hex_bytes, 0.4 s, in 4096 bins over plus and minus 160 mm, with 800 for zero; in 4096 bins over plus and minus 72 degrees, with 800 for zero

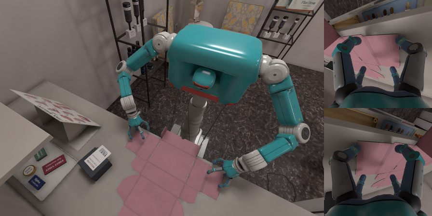R -127 808 440, 24 89 -39, 47 -46 -76, 97, tips 0 -55 123, 55 0 123, 0 55 123, -55 0 123. L 292 808 208, -47 88 -2, 88 47 1, 97, tips 0 56 123, 54 0 124, 0 -54 124, -55 0 123. Base. Camera 1696, 1 79 62, 100 -1 0

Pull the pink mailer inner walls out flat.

76F84D7187F98097F74398007FE8028008008008008008008008008007807B671B80D7FA7F740B8007EB80B800800800800800800800800800800800800
